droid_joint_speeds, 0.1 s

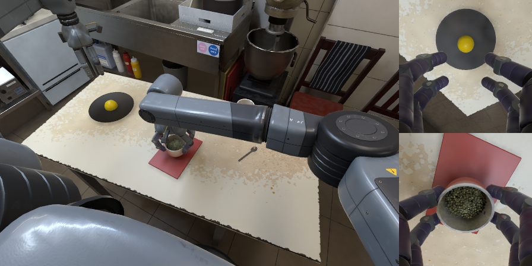R joints 80 -16 -101 78 81 -80 -14, 456 316 59, 1 0 -100, -34 94 0, 61, tips 23 -40 175, 22 41 175, -22 40 175, -22 -43 175. L joints 110 81 -112 53 -86 90 -149, 540 751 220, 0 0 -100, -50 -87 0, 56, tips 22 38 176, 22 -38 176, -22 -38 176, -22 38 176. Torso joints 639. Camera 118 35 675, 55 28 -78, 46 -89 0

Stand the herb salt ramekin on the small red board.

[-0.06, -0.03, -0.05, -0.06, -0.04, 0.05, -0.02, 0.69, 0.000, 0.000, 0.000, 0.000, 0.000, 0.000, 0.000, 0.000, 0.000, 0.000, 0.000, 0.000, 0.00, 0.00, 0.00, 0.00, 0.00, 0.00, 0.00, 0.63, 0.000, 0.000, 0.000, 0.000, 0.000, 0.000, 0.000, 0.000, 0.000, 0.000, 0.000, 0.000, 0.000]
